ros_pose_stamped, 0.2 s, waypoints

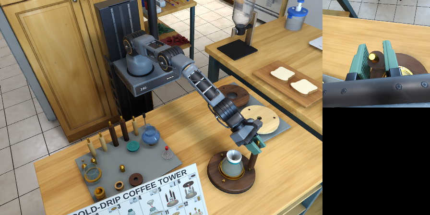R 846 107 1045, 78 26 -58, 32 -95 0, 25. Base. Camera 1201 -455 1837, -65 32 -69, 50 86 -7
pose: {position: {x: 0.8464, y: 0.1073, z: 1.0446}, orientation: {x: -0.876, y: -0.142, z: -0.454, w: 0.073}}
gripper: {position: 0.0246}
base: {forward: 0.0000, left: 0.0000, turn_left: 0.000}

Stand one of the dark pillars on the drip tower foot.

pose: {position: {x: 0.8458, y: 0.1072, z: 1.0424}, orientation: {x: -0.877, y: -0.142, z: -0.453, w: 0.074}}
gripper: {position: 0.0004}
